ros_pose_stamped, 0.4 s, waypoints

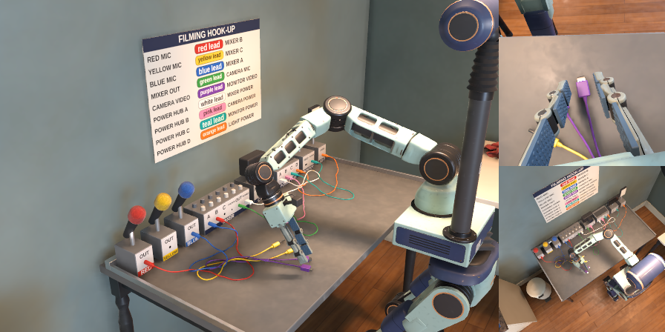R 310 327 63, -48 -13 -87, -26 96 0, 38. Base. Camera -370 1453 899, 57 -73 -39, -79 -61 -3
pose: {position: {x: 0.3103, y: 0.3273, z: 0.0633}, orientation: {x: 0.129, y: -0.957, z: 0.033, w: 0.258}}
gripper: {position: 0.0379}
base: {forward: 0.0000, left: 0.0000, turn_left: 0.000}

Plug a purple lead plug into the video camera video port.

pose: {position: {x: 0.3138, y: 0.3251, z: 0.0227}, orientation: {x: 0.105, y: -0.960, z: 0.026, w: 0.256}}
base: {forward: 0.0001, left: 0.0000, turn_left: 0.000}
